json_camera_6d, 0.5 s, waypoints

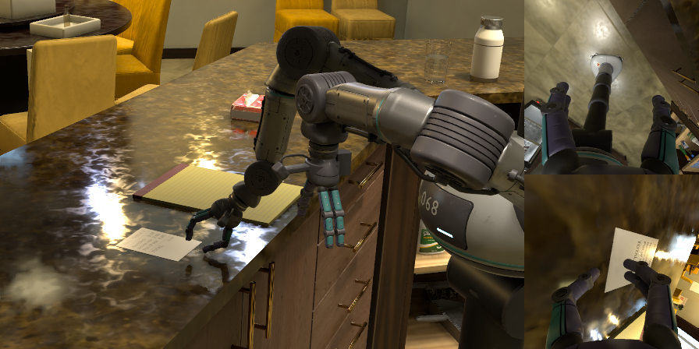R -110 117 1531, -67 67 32, -74 -65 -17, 25, tips 0 -19 96, 8 18 97, -8 18 97. L 72 65 1135, -5 93 35, -38 -34 86, 83, tips 0 50 96, 8 -49 97, -8 -49 97. Camera 681, 5 -93 -35
{"right": {"position": [-0.110, 0.117, 1.531], "rotation": [-0.092, 0.348, -0.933, -0.737, -0.654, -0.172], "gripper": 0.025, "thumb": [0.000, -0.019, 0.096], "index": [0.008, 0.018, 0.097], "middle": [-0.008, 0.018, 0.097]}, "left": {"position": [0.072, 0.065, 1.135], "rotation": [-0.924, 0.095, -0.370, -0.379, -0.344, 0.859], "gripper": 0.083, "thumb": [0.000, 0.050, 0.096], "index": [0.008, -0.049, 0.097], "middle": [-0.008, -0.049, 0.097]}}

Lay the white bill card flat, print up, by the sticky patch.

{"right": {"position": [-0.099, 0.091, 1.521], "rotation": [-0.091, 0.349, -0.933, -0.736, -0.654, -0.173], "gripper": 0.034, "thumb": [0.000, -0.025, 0.096], "index": [0.008, 0.024, 0.097], "middle": [-0.008, 0.024, 0.097]}, "left": {"position": [0.072, 0.065, 1.135], "rotation": [-0.924, 0.094, -0.370, -0.379, -0.344, 0.859], "gripper": 0.083, "thumb": [0.000, 0.050, 0.096], "index": [0.008, -0.049, 0.097], "middle": [-0.008, -0.049, 0.097]}}
